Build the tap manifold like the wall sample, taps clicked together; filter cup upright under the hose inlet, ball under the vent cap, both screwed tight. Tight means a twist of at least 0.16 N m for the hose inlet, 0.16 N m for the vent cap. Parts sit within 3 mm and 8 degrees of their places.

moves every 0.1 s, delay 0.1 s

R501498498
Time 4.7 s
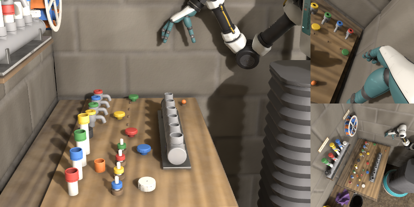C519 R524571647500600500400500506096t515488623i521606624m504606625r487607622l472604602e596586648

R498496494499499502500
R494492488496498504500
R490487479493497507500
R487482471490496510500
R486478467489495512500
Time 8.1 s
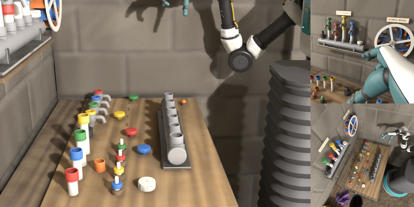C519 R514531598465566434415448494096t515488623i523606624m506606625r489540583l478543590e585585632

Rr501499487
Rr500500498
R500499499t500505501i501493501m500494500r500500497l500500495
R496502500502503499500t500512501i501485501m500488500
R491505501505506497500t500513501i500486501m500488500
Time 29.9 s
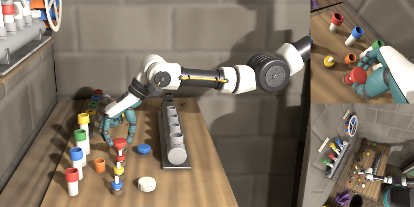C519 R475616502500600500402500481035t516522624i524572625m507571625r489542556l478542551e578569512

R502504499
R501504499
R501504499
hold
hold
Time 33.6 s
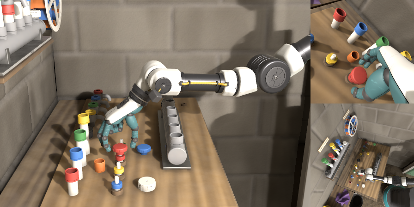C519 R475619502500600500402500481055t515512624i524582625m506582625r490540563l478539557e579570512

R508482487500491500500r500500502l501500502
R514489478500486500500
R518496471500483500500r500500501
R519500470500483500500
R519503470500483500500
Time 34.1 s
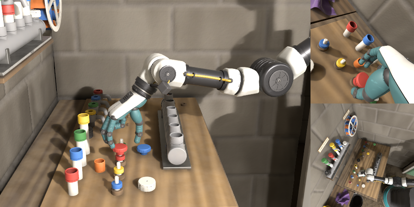C519 R481613493500600500408500460056t515511624i524583625m506582625r490540566l479539560e582573509

R520507471500482500500
R520509471499482500500
R520512472499482500500
R519512473500483500500
R518513475500484500500
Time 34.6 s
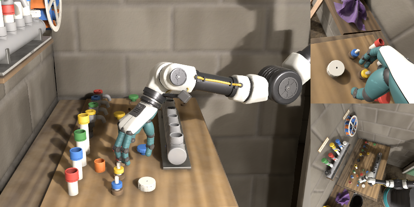C519 R490619478499600500425499434056t515511624i524583625m506582625r490540566l479539560e586576505

R515512480500487500500
R511509485500490500500
R507504492
hold
hold
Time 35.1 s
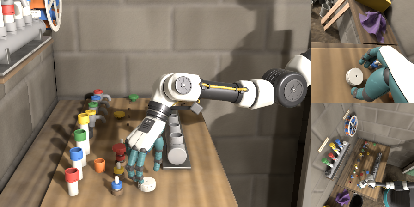C519 R496624471500600500438500422056t515511624i524583625m506582625r490540566l479539560e587577503

hold
hold
R499503498
R497508497
R498512498
R500512499500500500500t500506500i500494500m500494500
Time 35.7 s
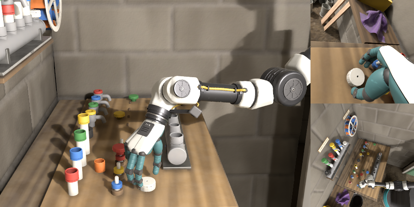C519 R495626470500600500438500422056t515511624i524583625m506582625r490540566l479539560e586576503

R501508500t500512500i500488500m500488500
R501504500t500512500i500488500m500488500
Rt500511500i500488500m500488500
Rt501501500i500499500m500499500
Rt501508498i499498499m500498498r500500498l500500499
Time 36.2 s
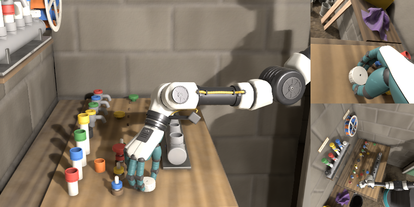C519 R494630470500600500438500422038t514518625i524571626m506571626r490540566l479539560e586575503

Rt502516496i499496498m500496497r500500497l501500497
Rt501518496i499493498m500494497
Ri499491499m500491498r500500497l501501497
R502497499r500500497l501500497
R502495499
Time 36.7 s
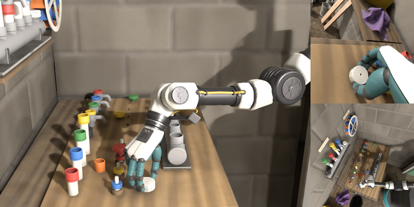C519 R494630470500600500438500422036t515521624i524572625m506572625r490540562l479539556e586576503

R501493500i499491498r500500497l500500498
R501488507
R501483517r500501497l500501498
R502482532
R502482543
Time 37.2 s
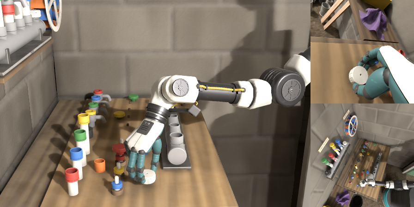C519 R495625475500600500438500422036t515520624i524572625m506572625r490541558l479540553e586577505

R502483550r500501499l500501499
R502483551
R503483551
R504483551r499501499l500501499
R505483552
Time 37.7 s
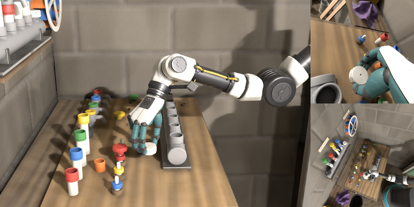C519 R495616504499600500438500422036t515520624i524572625m506572625r490542557l478541551e587582525

R505485551
R505485551
R506484552
R508485551
R508486551
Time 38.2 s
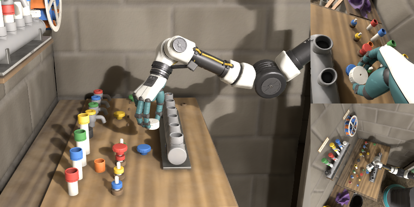C519 R498609531500600500438500422036t515520624i524572625m506572625r490542556l478542551e588581546

R508486551
R509486552
R511488552
R511490551
R512492551
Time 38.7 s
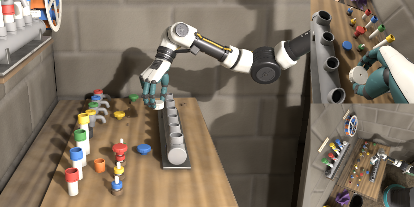C519 R502604558500600500438500422036t515520624i524572625m506572625r490542556l478542551e592575566

R512493551
R514495552
R514498552
R515501550
R514503546
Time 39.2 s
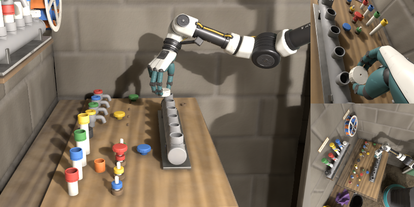C519 R508603582500600500438500422036t515520624i524572625m506572625r490542556l478542551e596567578

R512503538
R510503527
R506501513
R503499505
hold
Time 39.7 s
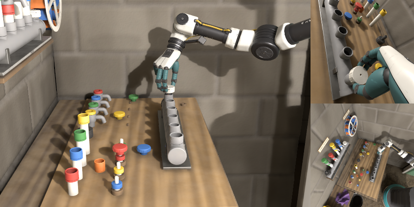C519 R512605598500600500438500422036t515520624i524572625m506572625r490542556l478542551e596561584

R502498498
hold
R502498499500500500500
hold
hold
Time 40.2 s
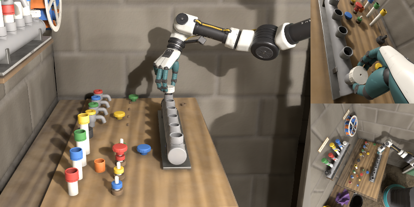C519 R512605598500600500438500422036t515520624i524572625m506572625r490542556l478542551e596561584

hold
R502499499499500499500
R502501500499500498500
R502502499
R502503499
R502503499
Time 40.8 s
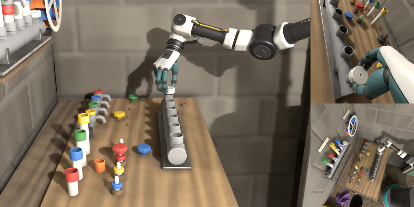C519 R512607598502600499438500422036t515520624i524572625m506572625r490542556l478542551e594561582

R502503499
R502502498
R502502498
R502501499
R502499499
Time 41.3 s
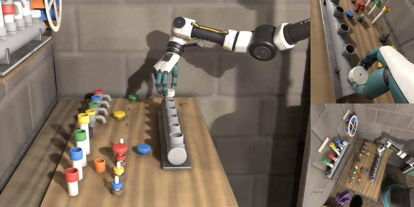C519 R512609598502600499438500422036t515520624i524572625m506572625r490542556l478542551e594561581

hold
hold
R502499500501512500500t502519496i498490498m500491497r500501499
R502499500501524501500
R503499500501530502500
R502499500501534501500
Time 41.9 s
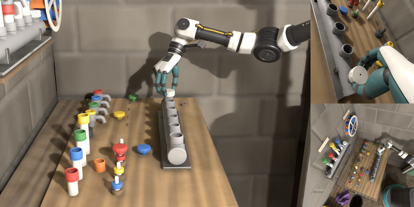C519 R512609598501600500423501436036t515520624i524572625m506572625r490543556l478542551e605565588

R502499499501538500500
R501499499500540501500
R501499499500541501500
R501499499500542500500
R501500499500544500500
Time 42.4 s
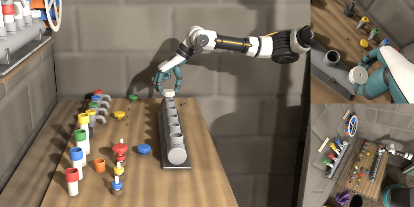C519 R512609598500600500400500498036t515521624i524572625m506572625r490543556l478542551e616571591

R501500499501548500500
R501499500501551500500
R501499500501553500500
R501500500501554500500
R501500500501553499500
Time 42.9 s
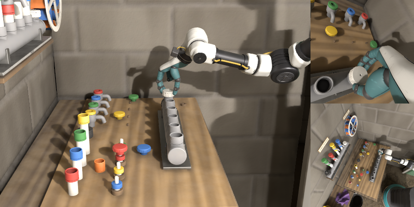C519 R513609598499600500434500575036t515520624i524572625m506571625r490543556l478542551e605584571

R501499500500553499500
R501499500500552499500
R501499500501548500500
R502499500501541499500
R502499500501536499500
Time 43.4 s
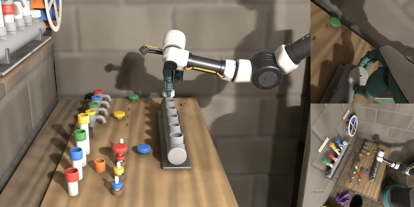C519 R512609598499600500517500599036t513519624i523571625m506571625r490543556l478542551e584574552

R502499500500529500500t502511498i500495499m500496499
R502499500500516500500t500501500i500499500m500499500
Rt500498500i500502500m500502500
Rt501496500i499504500m500504500
Rt502495500i500509500m500508500r500499502l500499501
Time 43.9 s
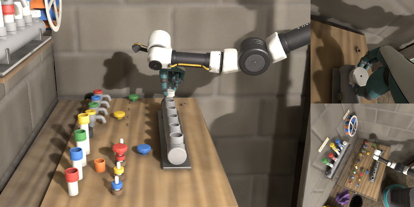C519 R513609598500600500548500588040t512517624i524572625m506572625r490543556l478542551e577565549

Rt502495500r500498504l500498504
Rt502498500l501497504
Rt501500500i500501500r500499506l501499505
hold
R501497499t500501500r500500504l500500503
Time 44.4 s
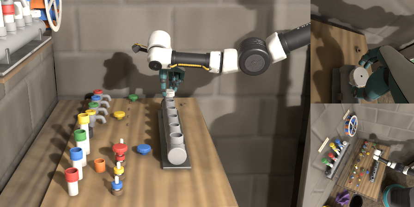C519 R513610598500600500548500588052t515513624i524580625m506580625r490541560l478539555e577566549

R501497499500494500500
R501498499500481500500r500500502l500500502
R502499499500470500500
R502498500500463501500
R502498500500456501500r500499501l501500501
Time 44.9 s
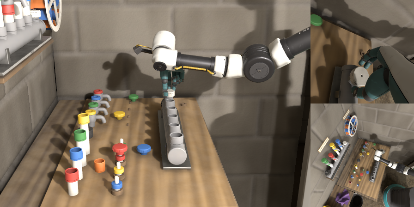C519 R512610598500600500520500598051t515513624i524580625m506580625r490541565l478539559e587577554

R502498500500450500500
R501498499500447500500
R500497499500446500500
R500497499500446501500
R500497499499446501500
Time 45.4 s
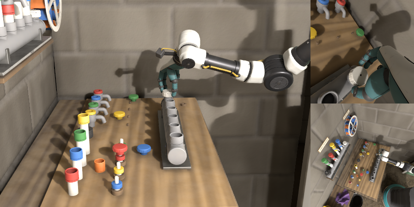C519 R512610598501600500436500577051t515513624i524580625m506580625r490540566l479539560e608583575

R501498498499446500500
R501497498499449500500
R500497499499454501500
R500497500499458501500
R500498500499461501500
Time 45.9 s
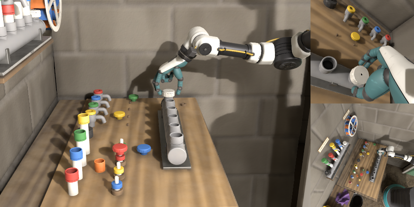C519 R513610597501600501400501497051t515513624i524580625m506580625r490540566l479539560e616569592

R500497501499462500500
R500497501500461500500
R501497499500463500500
R501498498500467500500
R501498499500470500500
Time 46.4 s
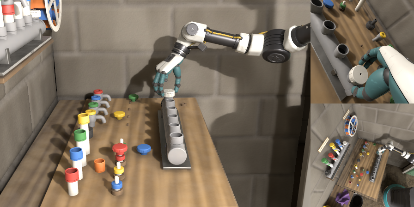C519 R512610598500600500420500440051t515513624i524580625m506580625r490540566l479539560e605565588

R502498498500475500500
R502498497500485500500
hold
hold
R503497499t500505500i500495500m500496500
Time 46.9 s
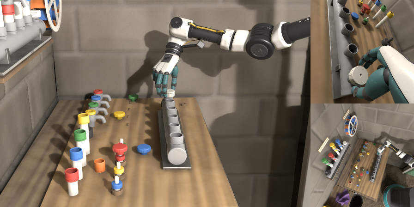C519 R512610598500600500445500416051t515513624i524580625m506580625r490540566l479539560e591560580

hold
Rt500505500i500495500m500496500
Rt500504500i500495500m500496500
Rt500504500i500495500m500496500
Rt500499500i500501500m500496500
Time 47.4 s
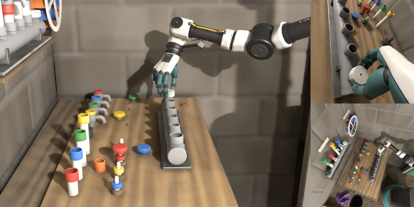C519 R512610598501600500445500416040t515519624i524574626m506574625r490540566l479539560e592560580

Ri500501500m500496500
Rt500501500i500499500m501500500
Rt501508499i500495499m500498499r500500499l500500499
Rt501515497i499491498m500494498r500500497l500500497
hold
Rt501514498i499492499r500500497l501500497
Rm500494499r500500497l501501498
Ri499491499l501501498
Rt501514497i499491498m500493498r500500497l500500498
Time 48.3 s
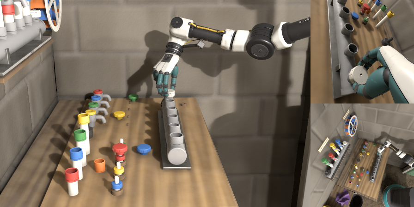C519 R512610598500600500445500417036t515521624i524573626m506572625r490540561l479540555e592560580

Rt501515497l500500498
Rr500501497l500500498
R503497498i499491498l500501498
Rt501516496m500493498r500501498l500501498
Ri499490498r500501498
Rt501518496m500492498l500501499
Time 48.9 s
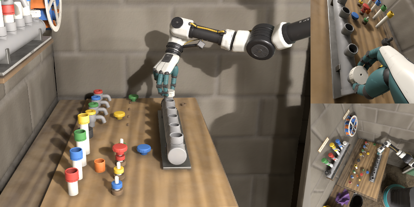C519 R512610598500600500445500417036t515521624i524572625m506571625r490541557l478541552e592560580

Rr500501499
R503497499500501500500t502519496i499489498m500492497r499502499
R503497499500510500500
R503498500500522500500m500491497
R503498499500529501500
R503498499500532501500
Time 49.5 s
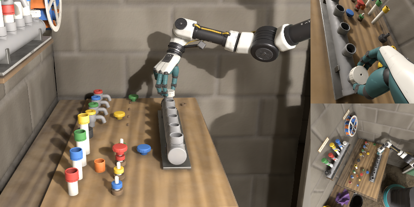C519 R512610598500600500430500429036t514521624i525572625m506571625r490543556l478542551e603565587

R502498499500535500500
R502498499500538500500
R502498499500540500500
R501498499500540500500t505519495i498489497
R501498499500541500500
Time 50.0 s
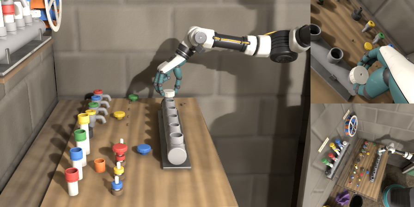C519 R513610598500600500402500479036t513521624i525572626m506572625r490543556l478542551e615567593

R501498499501545500500
R501498499501551500500
R501498499501554500500
R501498500500554500500
R501498500500555500500
